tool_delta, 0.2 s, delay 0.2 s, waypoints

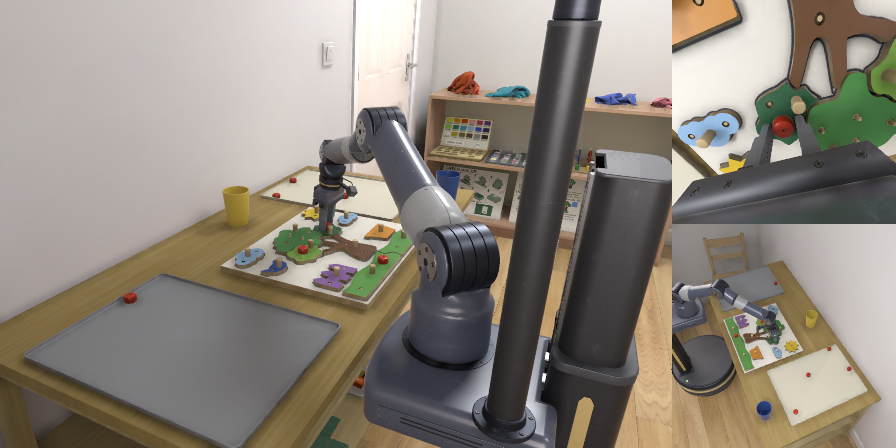R -25 584 1381, -10 99 5, -47 -1 -88, 34. Base. Camera 1449, 0 39 92, 100 -1 0

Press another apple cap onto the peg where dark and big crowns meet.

R494508473500500500504 B500500500
